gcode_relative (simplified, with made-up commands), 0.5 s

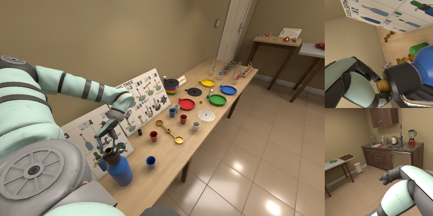R 501 -577 618, 80 23 -56, 29 -96 1, 81, tips 13 -10 103, 18 89 104, 3 90 105. L 171 347 240, -45 -69 -57, 84 -54 -2, 8, tips 13 -25 104, 13 -55 105, 5 -38 52. Base. Head 34 38. Camera 96 49 646, 61 44 -66, 56 -83 -4

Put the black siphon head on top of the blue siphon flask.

T1 G91 G1 X0.0 Y-0.6 Z-0.2
T2 G91 G1 X-0.1 Y-1.4 Z-0.4 A0.2 B0.0 C-22.2 S0.0
